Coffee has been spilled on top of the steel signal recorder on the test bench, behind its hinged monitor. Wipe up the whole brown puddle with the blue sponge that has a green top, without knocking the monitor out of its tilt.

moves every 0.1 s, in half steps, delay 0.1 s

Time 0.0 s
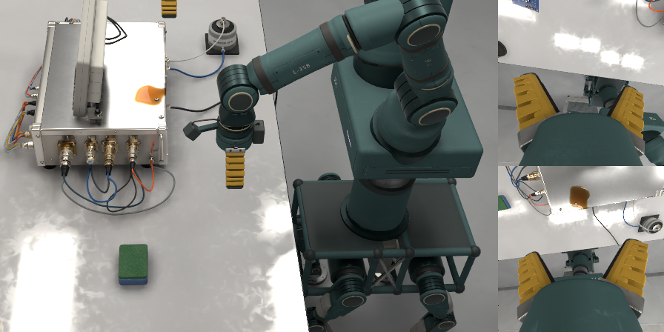C546 R470770642500600500492500600087e547711676 L509787530500600500492500600087e584703545

hold
R501500504 L496504501500496500500
R502500513 L491510501500492500500
R503500529 L480518502499484502500
R506500544 L472528501497476501500
R507500558 L463536502497470501500
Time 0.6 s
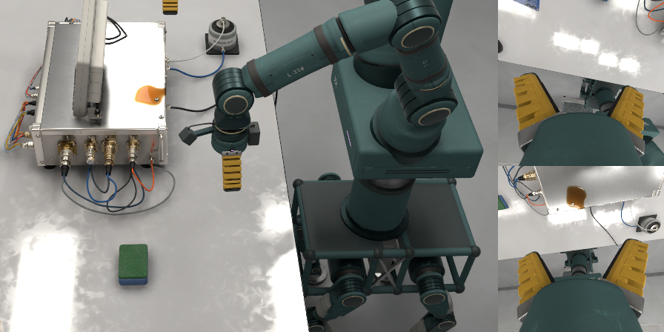C546 R470770647500600500492500600087e548711678 L506790530499600500483500599087e582704545

R508500568 L459540503497466503500
R511500578 L457542502497464503500
R512498587 L457542502497462503500
R511498591 L459542503497464503500
R512500593 L459542503497464503500
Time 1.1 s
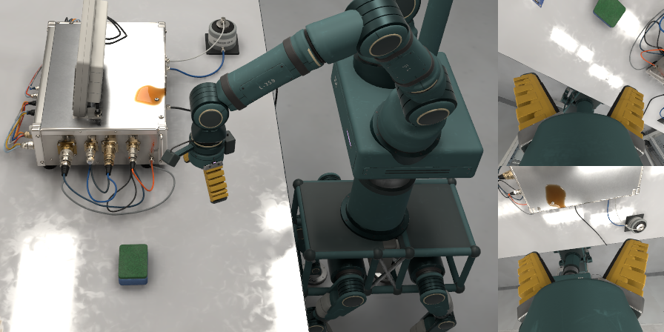C546 R473770668500600500492500600087e553708688 L494801531498600496451502587087e569710546

R514500594 L456542504497464503500
R512500593 L457542502497464503500
R511500589 L457544502497462503500
R510500580 L457542502497462503500
R510500569 L457542502497464503500
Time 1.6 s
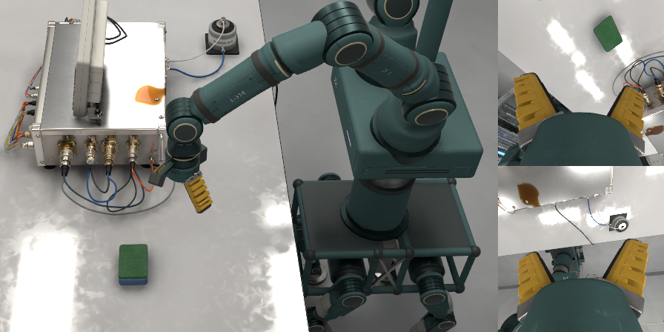C546 R476770693500600500492500600087e559706697 L482813531498600493424503565087e555719549

R509500560 L457542502497464503500
R504500544 L459542503497464503500
R504500531 L459544503497464503500
R501500515 L457548502497464503500
L457556502497464503500
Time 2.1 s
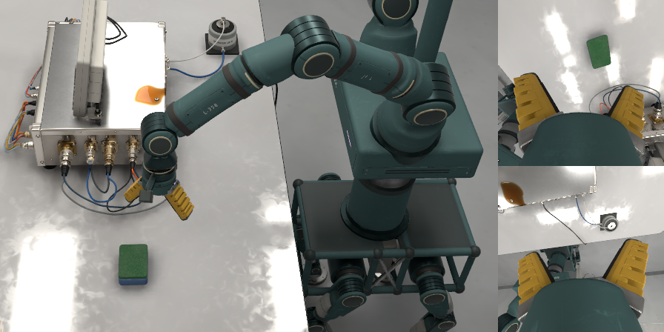C546 R478770706500600500492500600087e561706702 L471825532499599490406503534087e542731554

R500500500 L457568502497464503500
L457580502497464503500
L461586501497466503500
L468586501497472503500
R500500500 L477570500497480503500
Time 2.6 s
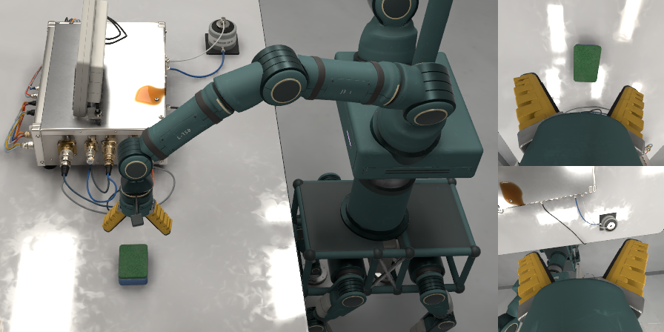C546 R478770706500600500492500600087e561706702 L459846533501599487400501501087e530753559

L485550499499488504500
L494528500499494502500
L497510501
hold
hold
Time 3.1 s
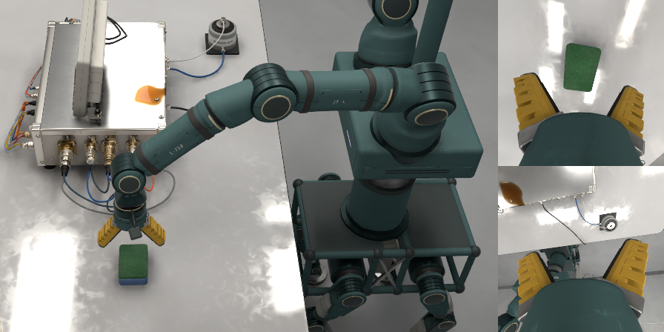C546 R478770706500600500492500600087e561706702 L456856533502599486400500492087e526766560

L501500498
L501510498
L501522498
L499538496
L500548494
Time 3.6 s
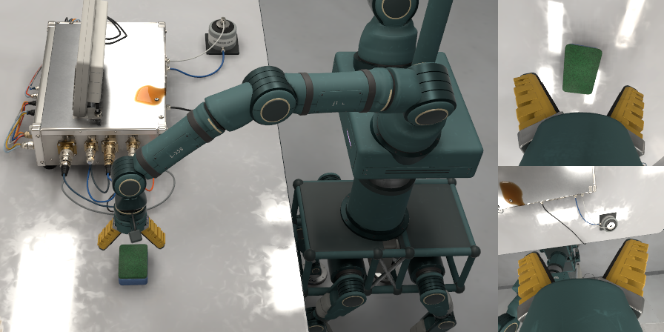C546 R478770706500600500492500600087e561706702 L456859532501599486400500492087e526767560

L501552496
L501548496
L501540496
L499528497
L500514500
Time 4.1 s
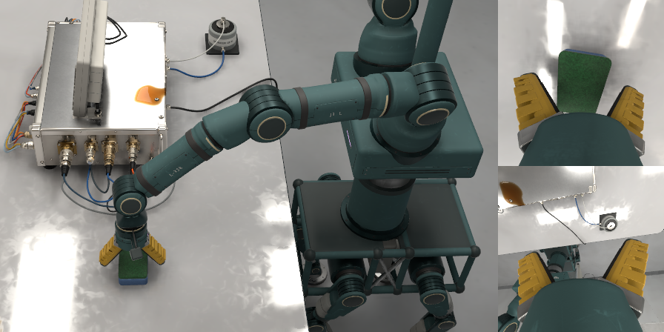C546 R478770706500600500492500600087e561706702 L456872531502599486400501492087e525779559

L500504500
hold
L501500498500500500465
hold
L500500500
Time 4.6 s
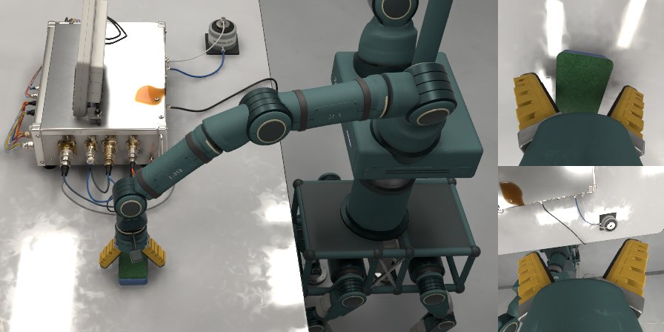C546 R478770706500600500492500600087e561706702 L456873531501599486400500492087e525781559

hold
hold
hold
L500498500
L500486500500502500500
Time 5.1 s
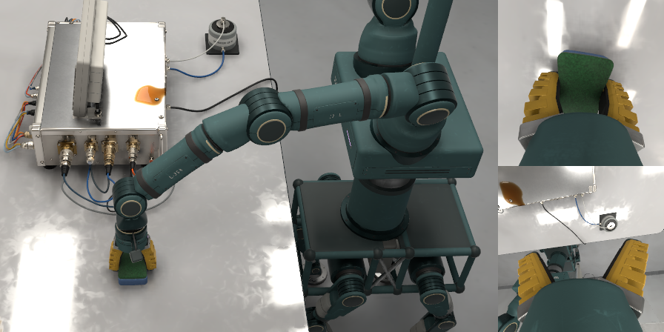C546 R478770706500600500492500600087e561706702 L456872531501599486400500492055e525781559

L499472502500506500500
L499450508500514500500
L500434513500520500500
L500432517500524500500
L502438520500526500500
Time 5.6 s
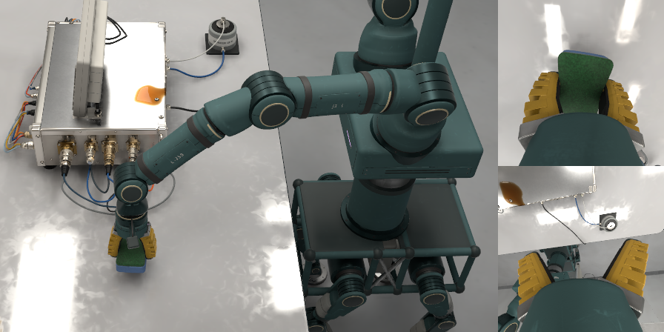C546 R478770706500600500492500600087e561706702 L456861533499599486400500505055e526770559

L501454515500520500500
L500470511501512498500
L501486504501506498500
hold
L500500500
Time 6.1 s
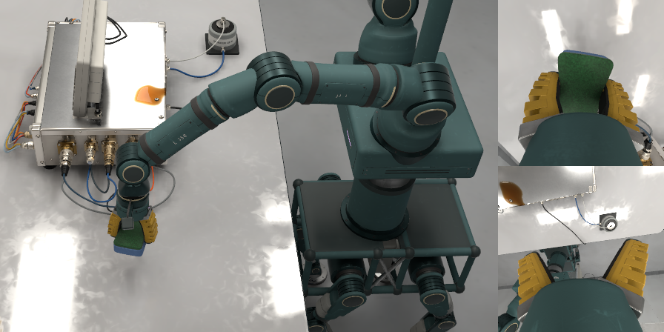C546 R478770706500600500492500600087e561706702 L457851536498599486402500518055e527759560

hold
L499498502
L499490508500504500500
L500478519500512500500
L501458534500520500500
